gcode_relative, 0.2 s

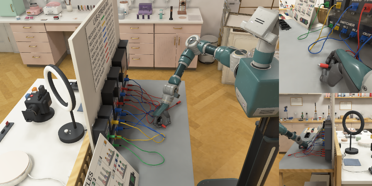R 442 -118 -3, -20 49 -85, 93 37 -1, 11, tips 18 28 106, 18 65 108, 7 44 74, -10 40 66, -21 39 60. Base. Camera 577 899 972, 0 -81 -58, -100 3 -3

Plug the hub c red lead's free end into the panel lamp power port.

G91 G1 X-1.1 Y2.2 Z3.2 A2.9 B1.3 C0.1 S4.1
M100 (thumb) 0.9 4.2 0.0
M100 (index) 1.1 -5.3 0.8
